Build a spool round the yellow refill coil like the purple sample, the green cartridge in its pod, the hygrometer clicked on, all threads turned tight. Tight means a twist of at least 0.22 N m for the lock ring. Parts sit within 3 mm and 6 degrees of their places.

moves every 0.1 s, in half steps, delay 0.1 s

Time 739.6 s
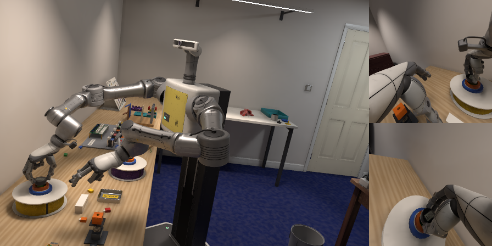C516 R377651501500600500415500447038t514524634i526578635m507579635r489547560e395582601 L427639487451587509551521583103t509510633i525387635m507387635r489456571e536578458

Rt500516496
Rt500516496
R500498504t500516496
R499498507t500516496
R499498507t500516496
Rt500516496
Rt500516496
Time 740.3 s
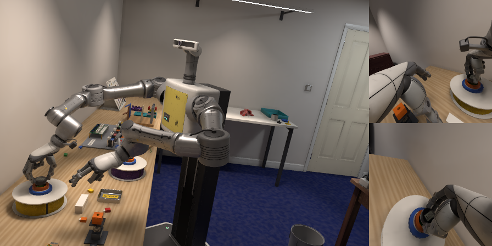C516 R377651501500600500415500447038t514524633i526578635m507579635r489547560e395582602 L427639487451587509551521583103t509510633i525387635m507387635r489456571e536578458

Rt500516496
R502498504t500516497
R502502504t500516497
R501506506t500516496
R501510506t500517496
R500512504t500517496i498494499
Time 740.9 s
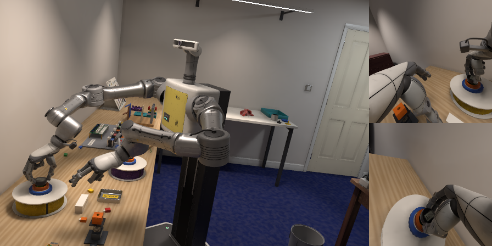C516 R377652502500600500415500448038t514524634i526577635m507579635r489547560e395583602 L427639487451587509551521583103t509510633i525387635m507387635r489456571e536578458

R502512504t500517496
R502510504t500516496
R501508502t500516496i499493499
R501504502t500516496
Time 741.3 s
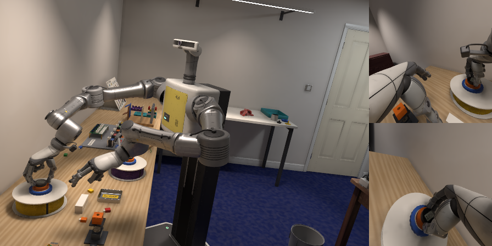C516 R377655502500600500415500448038t514524634i526578635m507579635r489547560e395584602 L427639487451587509551521583103t509510633i525387635m507387635r489456571e536578458

R502502504t500517497
Rt500517497
Rt500517497
Rt500517496
Rt500510498i500496500m500495499
Rt500502500i500499500m500499500
Rt500499500i500501500m500501500
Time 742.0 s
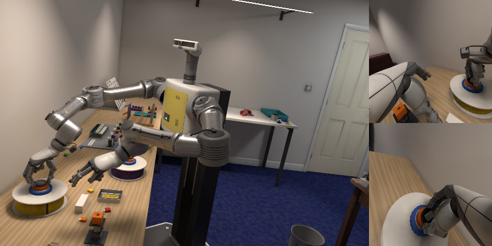C516 R377656502500600500415499448038t514524634i526578635m507579635r489547560e396585602 L427639487451587509551521583103t509510633i525387635m507387635r489456571e536578458

hold
Rt500499500i500502500m500501500
Rm500502500
Rt499497500i500505500m500505500
Rt499497500
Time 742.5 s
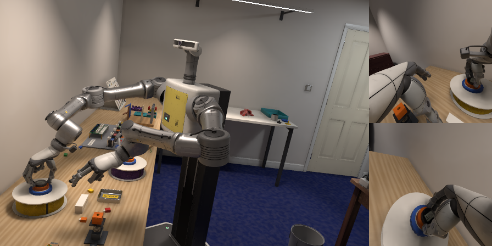C516 R377656502500600500415499448042t514521634i526580635m507580634r489547560e396585602 L427639487451587509551521583103t509510633i525387635m507387635r489456571e536578458

Ri500502500m500506501
hold
R502494504m500505501
R501482502m500505502e502502495
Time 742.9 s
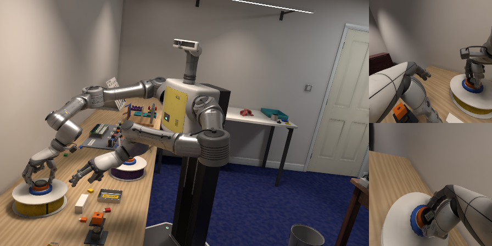C516 R377656502500600500415500448048t513519634i526583635m507583634r489547560e396585602 L427639487451587509551521583103t509510633i525387635m507387635r489456571e536578458

R501474502t501504500i500498500m500498501r500497511
R502480504t501507500i500494500m500492500
Rt502510500i500491500m500488499r500498509
Rt502511500i500490500m500488500
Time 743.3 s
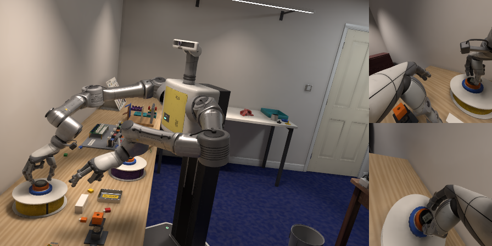C516 R377652502500600500415500447041t514523634i526579635m507581636r489544570e395584602 L427639487451587509551521583103t509510633i525387635m507387635r489456571e536578458

Rt501509500i500491500m500489500
Rt500502500i500499500m500499500r500500499
Rt500498500i499500500m500499500r500499500
Rt500501500i500498500m500497500r500499500
Rt500505499i500497500m500496499r500500499
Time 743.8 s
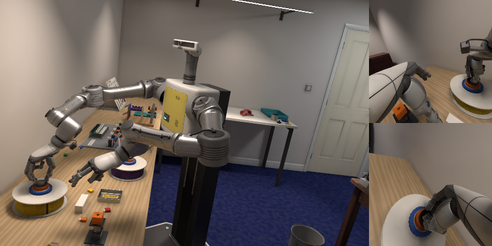C516 R377653502500600500415500448023t515532634i526571635m507572635r489544571e395584602 L427639487451587509551521583103t509510633i525387635m507387635r489456571e536578458

Rt500501500i501500500m500499500r500501500
Rt500501500i500499500m500499500
Rt500504499i499497499m500497499r500501500
Rt500499500i499500500m500499500r500499500
R502502504t500501500i499500500r500499500
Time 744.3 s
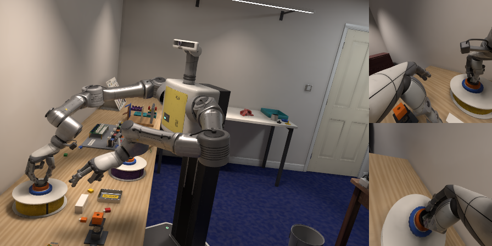C516 R377653502500600500415500448016t516535634i525567635m507567635r489544571e395584602 L427639487451587509551521583103t509510633i525387635m507387635r489456571e536578458

R502508504t500506499i500498500m500498500r500500499
R499512503t501513497i500494499m500494498r500500497
R499518503t501511497m500495498r500500497
R499524503t500507498i500497499m500498499r500500497
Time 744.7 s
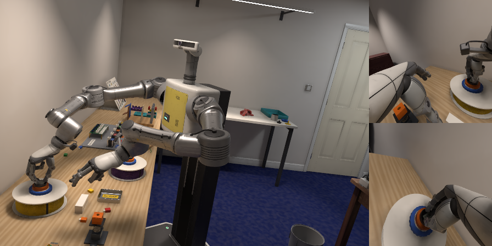C516 R377653502500600499415500448009t517540633i525565635m507563634r489543569e395584602 L427638487451587509551521583103t509510633i525387635m507387635r489456571e536578458

R502528504t499498500i500499500m500502501r500500497
R503530505t499496501i500501501m500503501r500500497
R503532505t499495501i500502501m500503501r500501497
Rt499495502
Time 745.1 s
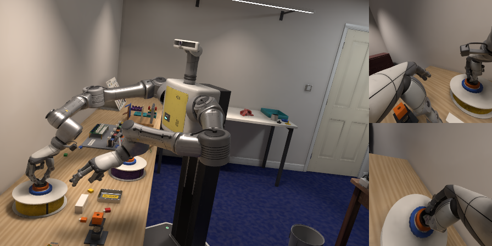C516 R377654502499600498415498448005t517542632i525563634m507563633r489543566e395585602 L427638487451587509551521583103t509510633i525387635m507387635r489456571e536578458

R503528505t499494502i501503501r500501501
R503518505r500500502
R503506505
R503496505r500500502
R503490505t498493502i500504501m500503501
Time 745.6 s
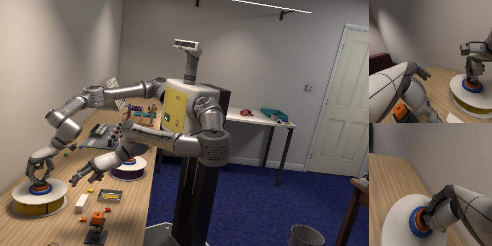C516 R377654502499600499415499448005t517542632i525563634m507564633r489544566e395584602 L427639487451587509551521583103t509510633i525387635m507387635r489456571e536578458

R503488505t498489502i500509502m500508502r500499502
Rt497484501i500514501m500514501r500499503
Rt497483500i500515500m500516500r500499504
Rt498488500m500511500
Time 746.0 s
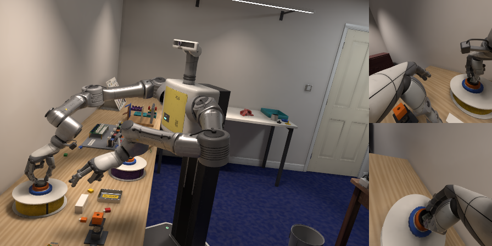C516 R377653502500600500415500448021t516532634i525570635m507570635r489544568e395583602 L427639487451587509551521583103t509510633i525387635m507387635r489456571e536578458

R501500502i500505500
hold
hold
R502500504
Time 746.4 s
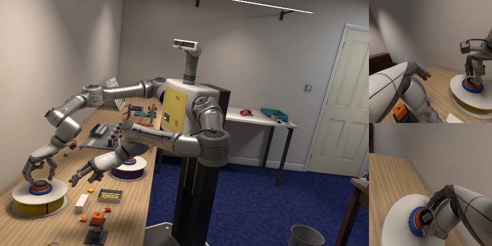C516 R377653502500600500415500448050t513518634i525584635m507584635r489543571e395583602 L427639487451587509551521583103t509510633i525387635m507387635r489456571e536578458

R502506504
R502512504
R501514502
R501512502
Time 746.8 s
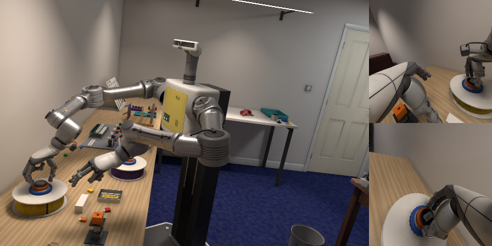C516 R377655502500600500415500448050t513518634i525584635m507584635r489543571e395584602 L427639487451587509551521583103t509510633i525387635m507387635r489456571e536578458

hold
hold
Rt500503500i500499500m500499500
Rt501506500i500496500m500495500
Rt501506500i500495500
